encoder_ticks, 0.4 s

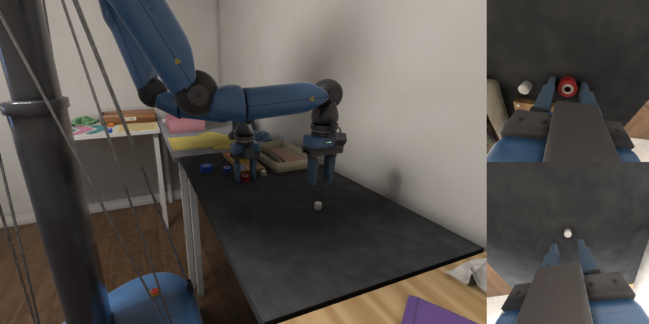R joints 4 21 73 0 -94 -94, 563 -253 863, 0 0 -100, 100 0 0, 38. L joints -28 10 74 0 -84 -62, 445 23 784, 0 0 -100, -100 0 0, 48. Torso joints 762. Base. Camera 135 -847 1151, 31 89 -32, 94 -33 -1
2099,2286,2881,2050,980,975,38,1732,2161,2895,2049,1091,1342,48,762,0,0,2048

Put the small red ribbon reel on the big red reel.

2099,2286,2881,2050,980,975,38,1733,2161,2896,2048,1089,1341,38,762,0,0,2048
